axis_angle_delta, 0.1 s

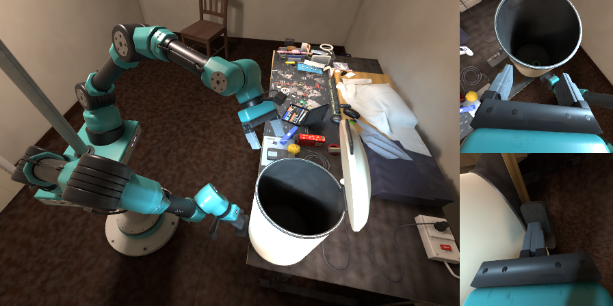R 726 -275 31, 61 -18 -77, -74 21 -64, 0. L 789 -164 421, 43 -58 -69, -81 -59 -2, 78. Camera 711 -596 892, -5 62 -79, 100 7 0

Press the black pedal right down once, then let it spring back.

right position: 0.0 0.0 1.1; rotation: 0.00 0.00 1.00 0.5
left position: -2.0 4.9 0.6; rotation: 0.75 0.55 -0.37 5.4
